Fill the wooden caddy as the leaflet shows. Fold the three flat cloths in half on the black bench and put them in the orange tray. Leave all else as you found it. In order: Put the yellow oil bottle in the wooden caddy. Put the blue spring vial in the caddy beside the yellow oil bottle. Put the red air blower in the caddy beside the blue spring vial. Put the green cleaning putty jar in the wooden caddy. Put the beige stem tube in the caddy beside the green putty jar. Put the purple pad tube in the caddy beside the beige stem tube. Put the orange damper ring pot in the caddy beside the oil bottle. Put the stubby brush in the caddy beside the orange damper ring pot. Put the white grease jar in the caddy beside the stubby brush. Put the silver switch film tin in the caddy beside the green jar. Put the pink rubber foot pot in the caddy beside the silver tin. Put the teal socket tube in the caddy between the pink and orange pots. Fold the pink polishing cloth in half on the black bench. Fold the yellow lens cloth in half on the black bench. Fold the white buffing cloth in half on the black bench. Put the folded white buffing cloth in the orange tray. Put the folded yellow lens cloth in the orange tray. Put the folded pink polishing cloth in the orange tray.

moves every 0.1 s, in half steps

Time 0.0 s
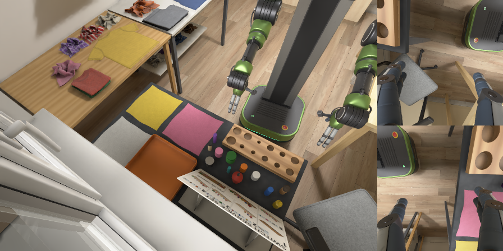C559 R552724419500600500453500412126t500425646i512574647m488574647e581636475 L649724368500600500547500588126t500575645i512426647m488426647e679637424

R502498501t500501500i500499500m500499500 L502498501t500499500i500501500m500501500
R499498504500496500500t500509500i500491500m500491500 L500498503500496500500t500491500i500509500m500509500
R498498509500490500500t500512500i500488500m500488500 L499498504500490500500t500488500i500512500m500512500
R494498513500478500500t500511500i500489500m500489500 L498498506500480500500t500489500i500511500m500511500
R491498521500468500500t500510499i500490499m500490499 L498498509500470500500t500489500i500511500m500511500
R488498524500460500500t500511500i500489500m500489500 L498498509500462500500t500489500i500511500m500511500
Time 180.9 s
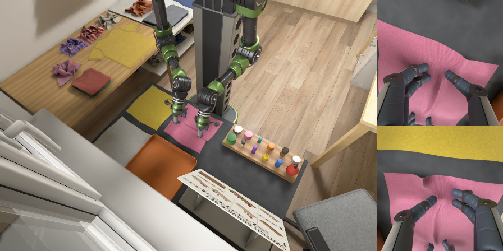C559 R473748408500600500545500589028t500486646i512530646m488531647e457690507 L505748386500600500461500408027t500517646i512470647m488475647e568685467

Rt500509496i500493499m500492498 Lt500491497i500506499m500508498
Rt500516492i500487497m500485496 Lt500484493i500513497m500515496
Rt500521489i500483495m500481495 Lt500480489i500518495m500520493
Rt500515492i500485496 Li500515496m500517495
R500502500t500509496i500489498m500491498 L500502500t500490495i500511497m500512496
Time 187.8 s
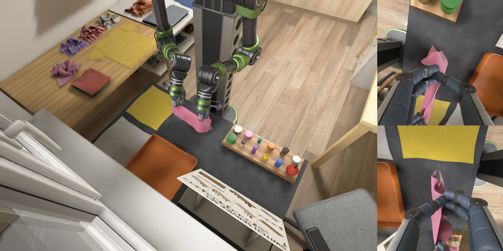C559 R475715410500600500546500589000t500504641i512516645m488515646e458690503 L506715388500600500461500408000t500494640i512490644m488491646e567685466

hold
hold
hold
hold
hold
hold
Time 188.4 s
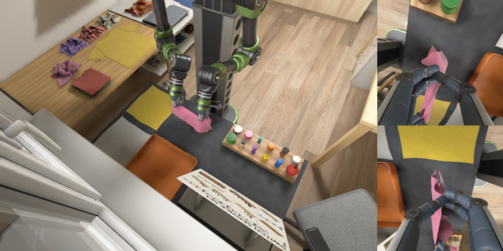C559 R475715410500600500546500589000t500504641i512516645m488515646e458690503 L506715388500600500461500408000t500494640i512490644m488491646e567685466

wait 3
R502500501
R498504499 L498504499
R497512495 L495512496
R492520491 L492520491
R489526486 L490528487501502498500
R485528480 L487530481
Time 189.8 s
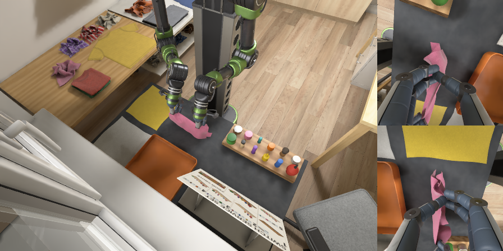C559 R470723404500600500546500589000t500504641i512516645m488515646e458690501 L501723382501600501461501408000t500494640i512490644m488491646e563687462

R480526474 L480524474
R480526474 L480526474
R480526474 L480526474
R480526474 L480528474
R480528476 L482528475
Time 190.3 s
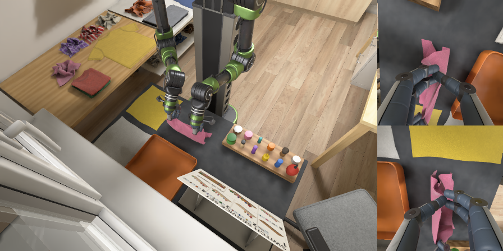C559 R467728398500600500546500589000t500504641i512516645m488515646e459690497 L498729377501600501461501408000t500494640i512490644m488491646e559688458

R480530476 L483528476
R482530478 L483528476
R483530476 L483530476
R483530476 L483530476
R483530476 L483532476
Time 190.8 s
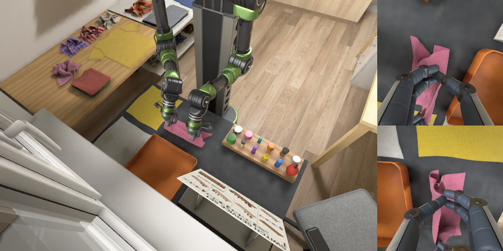C559 R463734394500600500546500589000t500504641i512516645m488515646e459689494 L494734372501600501461501408000t500494640i512490644m488491646e556689454

R482532478 L483532476
R484532479 L485532477
R484534479 L485534480
R484534482 L485532480
R485532483 L487532481
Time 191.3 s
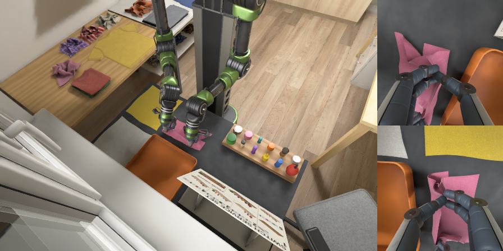C559 R460741389500600500546500589000t500504641i512516645m488515646e459689491 L491741368501600501461501408000t500494640i512490644m488491646e553690450

R489528486 L489528486
R492522488 L492524488
R493518492 L493516492
R495512496 L497510495
hold
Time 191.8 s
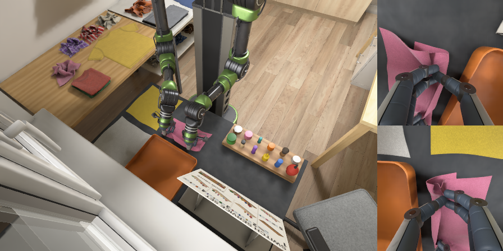C559 R458745387500600500546500589000t500504641i512515645m488515646e458688488 L489745365500600501461501408000t500494640i512490644m488491646e551690448

hold
L499500502
hold
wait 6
R500490503 L500490503
R500482503 L500480503
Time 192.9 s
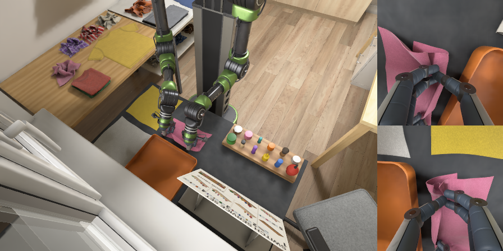C559 R458745386500600500546500589000t500504641i512515645m488515646e458688488 L489745365500600500461501408000t500494640i512490644m488491646e551690448

R502468504500498500500 L502466504
R502456504 L503456505
R503448505 L503448505t500490494
R503444505 L505446507
R503446505 L505444507
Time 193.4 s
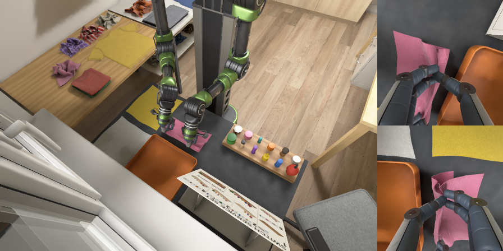C559 R459737387500600500545500589000t500505641i512515645m488515646e458688489 L490737365500600500461500408000t500494640i512490644m488493645e551690448

R502460504 L503458505i500510496
R502474504
R500488503 Lt500492494
Lt500493495i500509496m500513494
L499498502499500502500t500498499i500504499m500508497
Lt500504502i500499501m500502500
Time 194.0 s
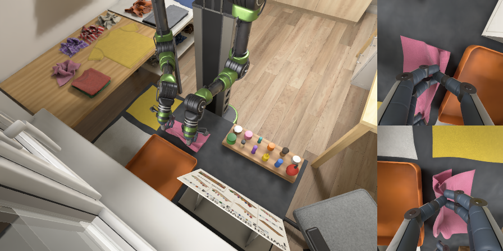C559 R459733387500600500545500589000t500505641i512515645m488515646e458688489 L490733366500600500461500408000t500495640i512490644m488493645e551690448

Lt500508504i500495502m500498501
Lt500507503
hold
L500500503t500508502i500496500m500496500
L500502503t500517503i500491501m500488501
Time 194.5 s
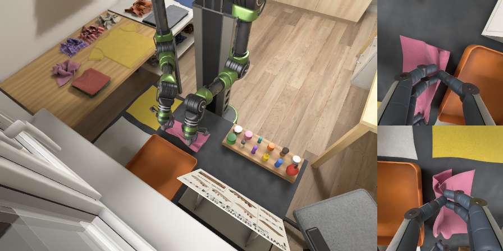C559 R459733387500600500545500589000t500505641i512515645m488515646e458688489 L490733366500600500461500408000t500503644i512485646m488491646e551690448

L502506504t500525502i500486501m500481501
L503508503t500522500i500487500m500482500
L505510504t500515500i500491500
L505510504
L505510504t500503500m500498500
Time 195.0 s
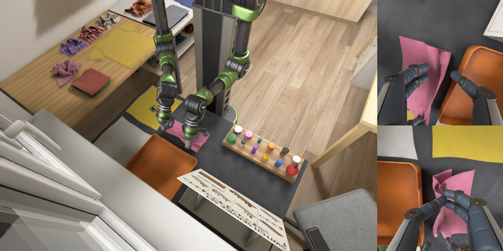C559 R459733387500600500545500589000t500505641i512515645m488515646e458688489 L490735366500600500461500408042t500530646i512471647m488471647e552690449

L502510504
L502508504
L500506503
L502506501
L502508501
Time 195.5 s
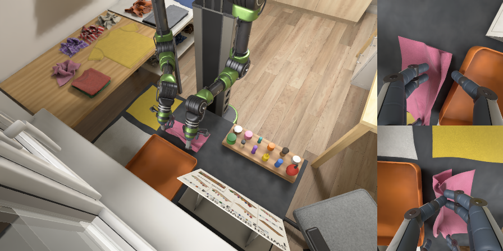C559 R459733387500600500545500589000t500505641i512515645m488515646e458688489 L491736366500600500461500408044t500531645i512470647m488470647e552690449

L502514501
L500518503
L500522503
L500522503
L500524503
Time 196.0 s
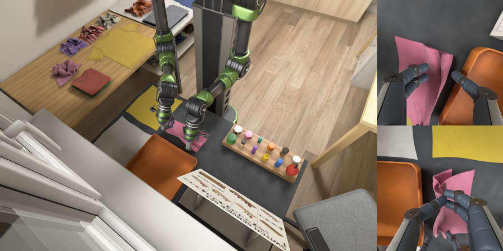C559 R459733387500600500545500589000t500505641i512515645m488515646e458688489 L491740366500600500461500408044t500531645i512470647m488470647e552690450

L499524502
L500524500
L502522501
L502516501
L500512503
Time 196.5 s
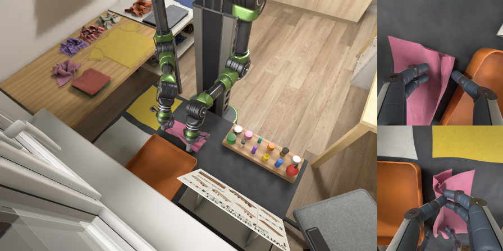C559 R459733387500600500545500589000t500505641i512515645m488515646e458688489 L491744366500600500461500408044t500531645i512470647m488470647e552690450

L500508503
hold
hold
hold
hold
L499502502
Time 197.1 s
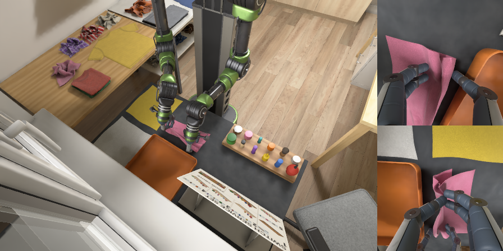C559 R459733387500600500545500589000t500505641i512515645m488515646e458688489 L491745366500600500461500408044t500531645i512470647m488470647e552690450

L499508502
L499510502
hold
L502500501
L502498501
L502498501
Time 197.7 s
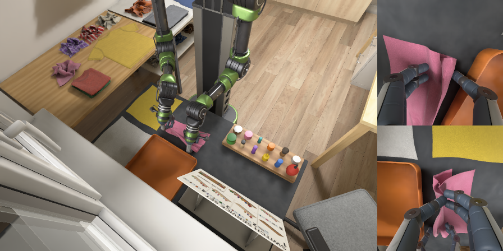C559 R459733387500600500545500589000t500505641i512515645m488515646e458688489 L491747366500600500461500408044t500531645i512470647m488470647e552690450

L500502503
hold
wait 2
Lt500498500i500502500m500502500
Lt500495500i500505500m500505500
L502500501m500505500
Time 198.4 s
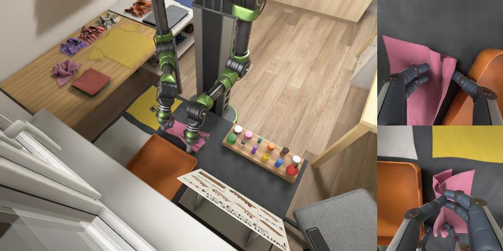C559 R459733387500600500545500589000t500505641i512515645m488515646e458688489 L491747366500600500461500408041t500529645i512472647m488472647e552690450

L502502501t500495500i500505500m500505500
Lt500495500i500505500m500505500
Lt500495500i500505500m500505500
L499500502t500495500i500505500m500505500
Lt500495500i500505500m500505500
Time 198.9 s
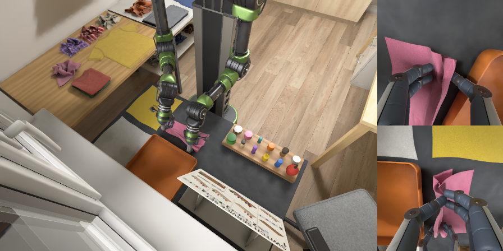C559 R459733387500600500545500589000t500505641i512515645m488515646e458688489 L491747366500600500461500408026t500522645i512479647m488479647e552690450

L499502502t500495500i500505500m500505500
Lt500495500i500505500m500505500
Lt500495500i500505500m500505500
Lt500495500i500505500m500506500
Lt500495500i500505500m500506500
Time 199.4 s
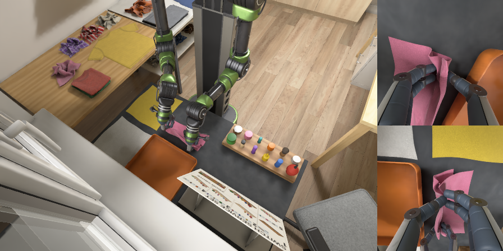C559 R459733387500600500545500589000t500505641i512515645m488515646e458688489 L491748367500600500461500408013t500514645i512485647m488484647e552690450

Lt500495500i500505500m500506500
L500500500t500495500i500505500m500506500
Lt500495500i500506500m500506500
Lt500494500i500506500m500507500
Lt500494500i500506500m500502499
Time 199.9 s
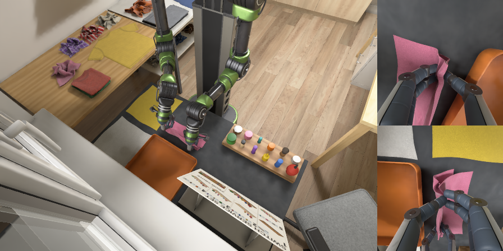C559 R459733387500600500545500589000t500505641i512515645m488515646e458688489 L491747366500600500461500408004t500510646i512490647m488488648e552690450

Lt500498499i500507499
Li500508498m500502498
Lt500493497i500505498m500506498
Lt500489496i500507497m500509497
Lt500485494i500509496m500511496
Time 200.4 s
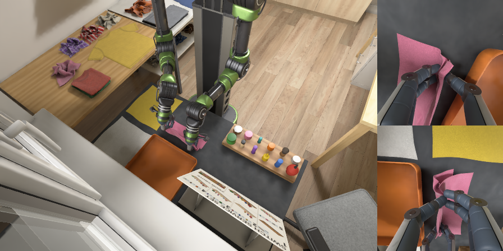C559 R459733387500600500545500589000t500505641i512515645m488515646e458688489 L491747366500600500461500408000t500508646i512493647m488491647e552690450

Li500510495m500510496
hold
Lt500487494
hold
hold
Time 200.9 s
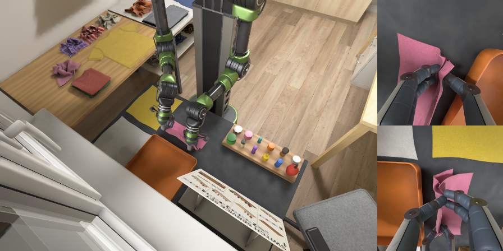C559 R459733387500600500545500589000t500505641i512515645m488515646e458688489 L491747366500600500461500408000t500507646i512492647m488492647e552690450

L502504504
hold
hold
L502502501
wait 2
R500494503 L502496504
R500490503 L503488503
R502482501 L503474503
R503478503 L503462503
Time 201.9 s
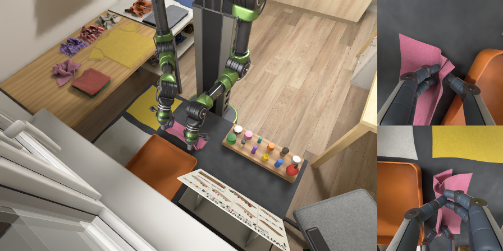C559 R459732388500600500545500589000t500505641i512515645m488515646e458688489 L491746366500600500461500408000t500506646i512492647m488492647e552690450

R503472503 L503456503
R502472504 L503452503
R502470504 L503452500501498498500
R502472504 L503452500
R502470504 L503450500
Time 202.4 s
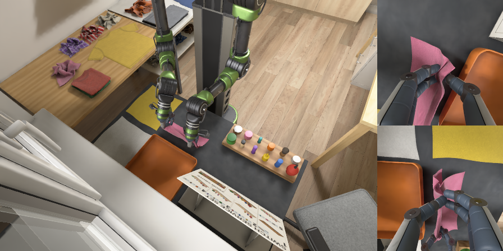C559 R459727388500600500545500589000t500505641i512515645m488515646e459688488 L491738366500600500461500408000t500506646i512492647m488492647e552690450

R502472504 L503450503
R502470504 L503450503
R502470504 L503450503
R502470504 L504452501
R503470503 L503452500
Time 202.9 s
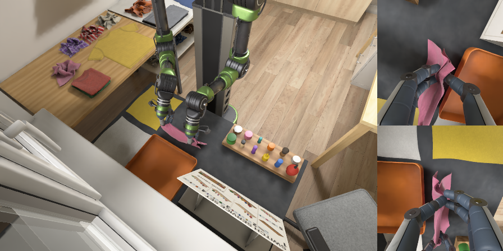C559 R459722388500600500545500589000t500505641i512515645m488515646e459688487 L492729366500600500462500408000t500506646i512492647m488492647e551690449

R503472503 L504452501498498499500
R502472504 L503450503
R502472504 L503450503
R502470504 L503452503
R502472504 L504454501
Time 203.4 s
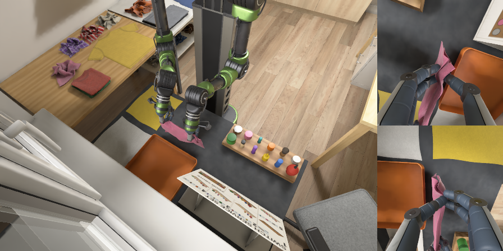C559 R460717388500600500545500589000t500505641i512515645m488515646e459688486 L492720366501600500462500407000t500506646i512492647m488492647e550690447

R502476504 L504460501
R502480504 L503466503
R502486504 L502474501500498500500
hold
R500494503
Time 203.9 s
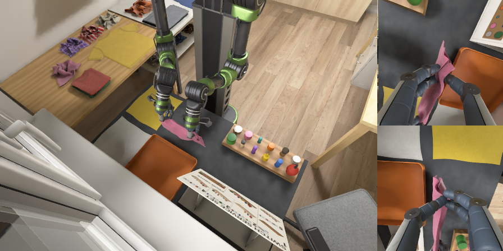C559 R460713389500600500545500589000t500505641i512515645m488515646e459687485 L493714366501600500463500407000t500506646i512492647m488492647e549690446

hold
hold
hold
hold
hold
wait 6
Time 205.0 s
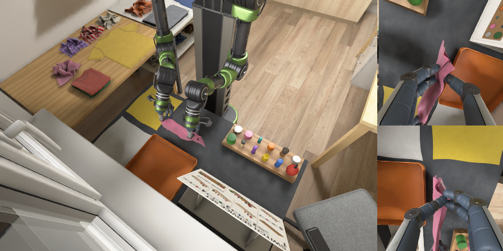C559 R460713389500600500545500589000t500505641i512515645m488515646e459687485 L493713366501600500463500407000t500506646i512492647m488492647e549690446

R500500503
R502506504 L502504504
R505514507 L504512508500502500500
R507526511 L508524512
R509536515500502500500 L510534516502504501500
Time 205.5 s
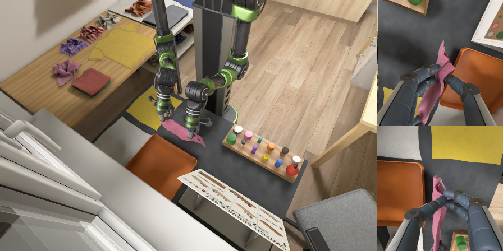C559 R461715389500600500545500589000t500505641i512515645m488515646e459688486 L494716367501600500463500407000t500506646i512492647m488492647e550690447

R510542519 L512540517
R512542520 L512540520502504501500
R515542523 L515540523
R517542524 L517538524
R517540527 L519538528
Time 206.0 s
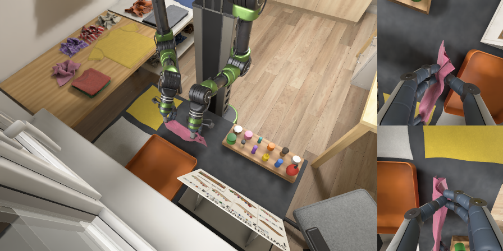C559 R463723393500600500546500589000t500505641i512515645m488515646e459689491 L496723371500600501461501408000t500506646i512492647m488492647e554689452

R519538528 L519538528
R519538531 L519536531
R520536529i500488495 L520536529
R520536532 L522534530
R520534532 L522534530
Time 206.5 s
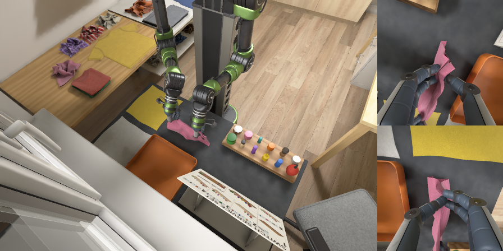C559 R467730398500600500546500589000t500505641i512514645m488515646e459689497 L500731376500600501461501408000t500506646i512492647m488492647e559688458

R520534532 L522534533
R522534533m500486495 L522532533
R522532533 L522530533
R524530535 L524530535
R524530535 L524528535
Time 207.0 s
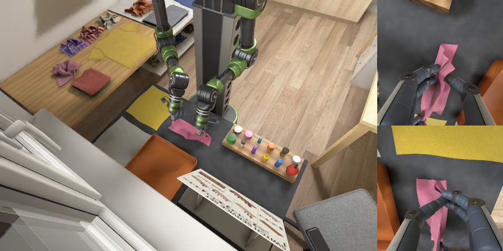C559 R471737404500600500546500589000t500505641i512511644m488515646e458690502 L504737382500600501461501408000t500506646i512492647m488492647e564686464

R525528536 L525528536
R524528537 L525526536
R524526537 L525526539
R525524539 L525522539
R527522540 L525520539
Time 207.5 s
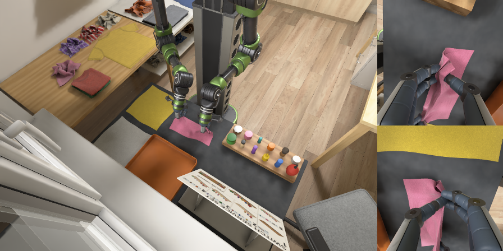C559 R475742410500600500546500589000t500505641i512511644m488515646e456690508 L508741388500600501461501408000t500506646i512492647m488492647e569684471

R527516540 L527516540
R528514541 L527514540
R527510543 L528510541
R528508541 L528508541
R527506540 L527506540
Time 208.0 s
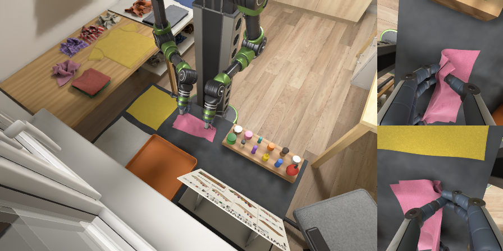C559 R481744418500600500546500589000t500505641i512511644m488515646e454690512 L513744395500600501461501408000t500506646i512492647m488492647e575680477

R524504535 L525504536
R520504529 L520502529
R515502523 L515502523
R509502515
R504500508
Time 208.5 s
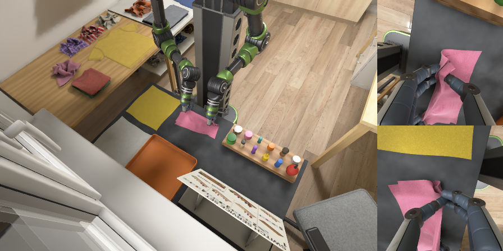C559 R484745423500600500546500589000t500505641i512511644m488515646e452690515 L517745401500600501461501408000t500506646i512492647m488492647e579676481

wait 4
Rt500508495i500493498m500488496 Lt500491495i500508496m500507497
Rt500492501i500502500m500497498 Lt500503498i500497499m500497499
Rt500479503i500512502m500507500 Lt500516500i500486500m500486500
Rt500474504i500515502m500511501 Lt500520500i500482500m500482500
Rt500475504m500512502 Lt500518501
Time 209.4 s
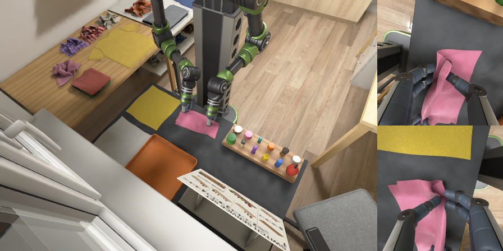C559 R484745423500600500546500589013t500489644i512519646m488519646e452690515 L517745401500600501461501408019t500518645i512483647m488482646e580676481

Rt500484502 Lt500509500
Rm500503500
Rm500501500
R502496501 L500494503
R503488505 L503488505
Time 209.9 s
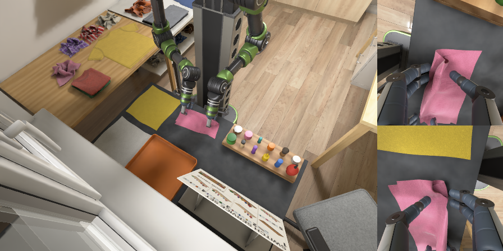C559 R484745423500600500546500589035t500473646i512526646m488526647e452690515 L517745401500600501461501408036t500527645i512474647m488474646e580676481

R505476507 L504476508497500500500
R507464511500498500500 L505466509
R504456508 L503456505
R499452502 L498452499
R492452491 L492450491
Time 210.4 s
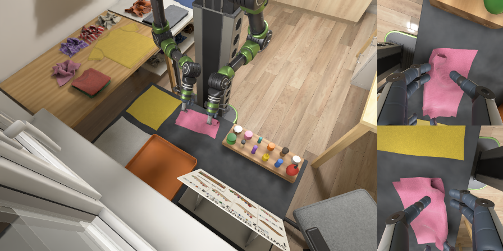C559 R485739424500600500545500589036t500473646i512526646m488526647e452689516 L518739402500600500461500408036t500527645i512474647m488474646e582675482

R488450483 L487450484
R486450479 L484450479
R485450477 L483450476
R482450478 L483452476
R482450478 L483450476
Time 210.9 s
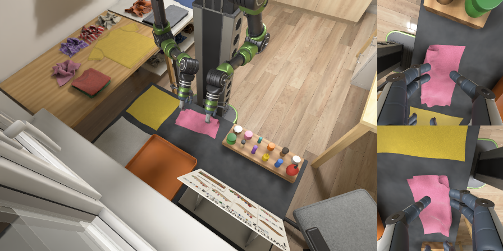C559 R483730421500600500545500589036t500473646i512526646m488526647e454690513 L515729398500600500461499408036t500527645i512474647m488474646e578677480

R482452478 L484454479
R485456480 L485456480
R488464483 L487464484
R490470487 L490470487
R492478491 L493478492
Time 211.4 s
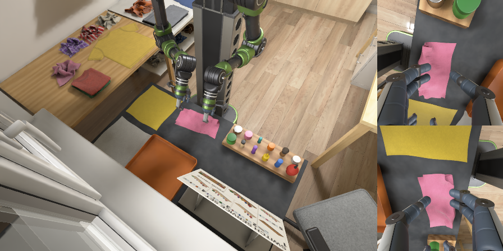C559 R480722417500600500545500589036t500473646i512526646m488526647e456690509 L512722394500600500461500408036t500527645i512474647m488474646e574681475

hold
R498494499
hold
hold
R485500509500502500500t500496500i500504500m500504500 L487500507t500505500i500495500m500496500
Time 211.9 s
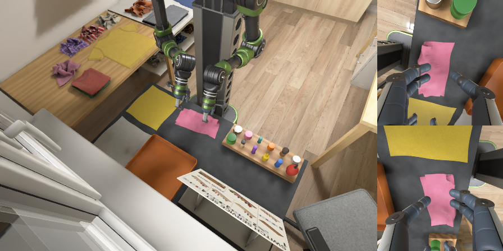C559 R479720416500600500545500589036t500473646i512526646m488526647e456690508 L512720393500600500461500408036t500527645i512474647m488474646e573681475

R468502518500504500500t500495500i500505500m500505500 L471502517500502500500m500495500
R444504531500508500500 L446504528500504500500
R422504542500512500500 L427504539500508500500
R410504551500514500500 L414504546500508500500
R402504554499514502500 L408504549500510500500
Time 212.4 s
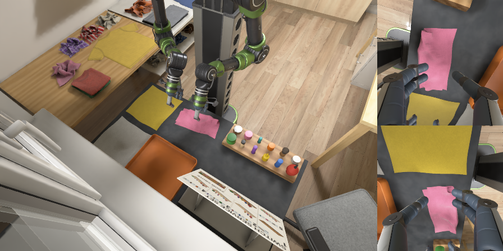C559 R469721421500600500549500587045t500468646i512531646m488531647e454690516 L503721398500600500458500409046t500532645i512469647m488469646e576683466

R401506556499514502500 L406504550500508500500
R401506556499514502500 L406504550502510501500
R401506556500516500500 L406504550502508501500
R401506556500516500500 L407504551502510501500
R401506556500516500500 L407504551500510500500
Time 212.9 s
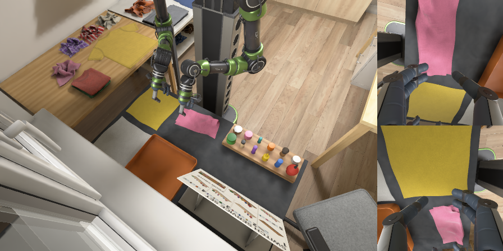C559 R449722432501600500558500581045t500468646i512531646m488531647e455687529 L483722408500600500452500412046t500532645i512469647m488469646e571687453

R401504556500516503500 L407504551500510500500
R401504556500514503500 L406506550502508501500
R401504556500514503500 L406506550502508501500
R401506556499514502500 L406506550502508501500
R402506554499516502500 L407504551502510501500
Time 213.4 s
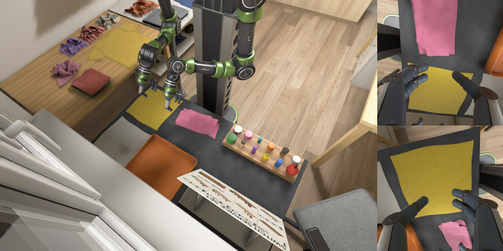C559 R430723443501600500566500575045t500468646i512531646m488531647e465685537 L465723417500600500447500415046t500532645i512469647m488469646e558689446

R407506551499514502500 L414504546500508500500
R417504546502514501500 L422502542500508500500
R433502538502510501500 L437502534
R449502528502508501500 L453502526502506501500
R469500519 L472500516
